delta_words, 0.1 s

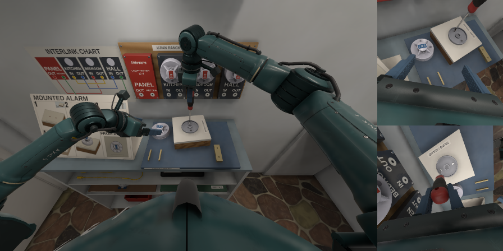R 7 286 462, -2 99 17, -15 16 -98, 32. L -159 354 351, 42 71 57, 81 -2 -58, 105. Base. Head -1 45. Camera 1348, 0 71 71, 100 0 0

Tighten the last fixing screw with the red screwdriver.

R down 5 away 1 tipnear 1 cw 29 tipleft 5 close 32 L down 1 away 1 tipaway 0 B500500500
